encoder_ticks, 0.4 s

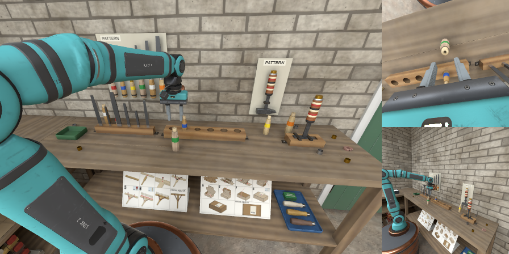R joints 42 -17 117 0 80 -18, 378 -281 168, 1 0 -100, 41 91 0, 42. Camera -296 -140 507, 83 -26 -49, -31 -95 -1
2522,1859,3374,2052,2955,1846,42

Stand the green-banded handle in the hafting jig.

2525,1839,3388,2051,2964,1843,42
